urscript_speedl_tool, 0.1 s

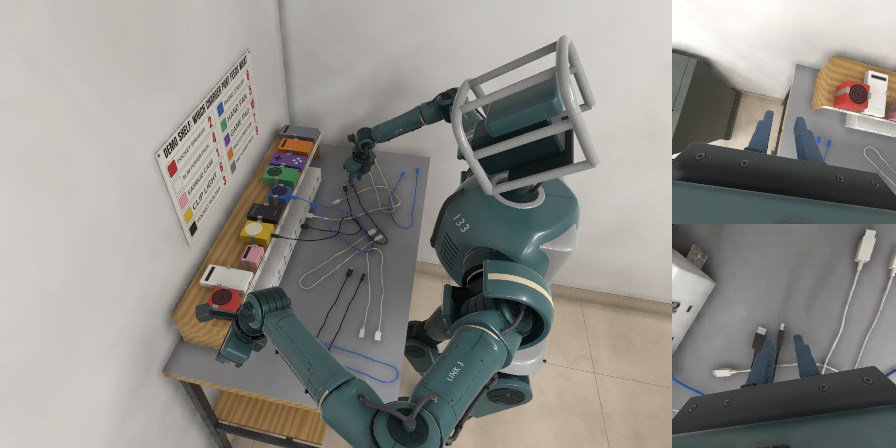R 60 1024 1256, -14 97 20, 79 -1 62, 28. L -224 781 431, -50 86 12, 22 0 97, 30. Base. Camera 1060, -1 71 71, 100 1 0

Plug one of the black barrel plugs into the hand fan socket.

speedl(in_tool([0.005, -0.010, 0.011, -0.15, 0.00, 0.59]), a=5) # right
rq_move(199) # right
speedl(in_tool([0.000, 0.000, 0.000, 0.00, 0.00, 0.00]), a=5) # left
rq_move(186) # left
set_base([0.000, 0.000, 0.00])
